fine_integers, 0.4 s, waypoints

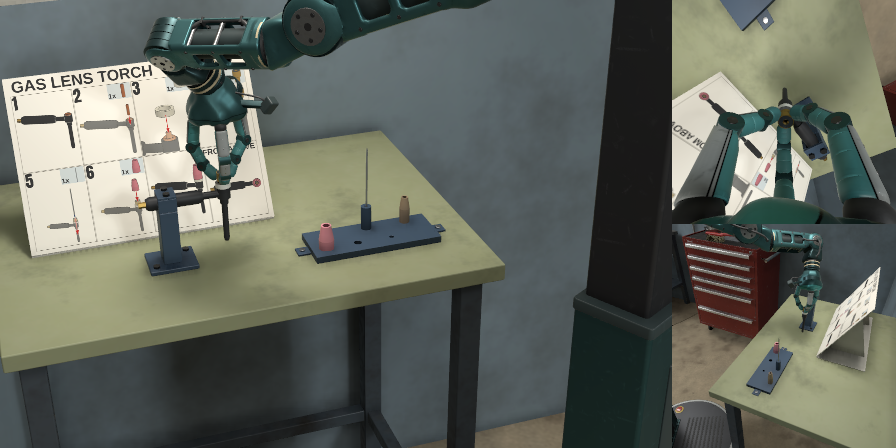R 604 106 1010, -3 -1 -100, 5 100 -1, 14, tips 0 -13 152, 15 8 152, -13 8 152. Base. Camera -682 1144 1771, 62 -63 -46, -72 -70 -2
60411,10635,101024,-722,-31079,183,1359,0,-1338,15180,1459,843,15217,-1303,752,15206,0,0,0

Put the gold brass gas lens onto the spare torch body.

60489,10813,100998,-212,-31158,97,1454,0,-1474,15200,1562,844,15224,-1421,812,15217,-8,0,0
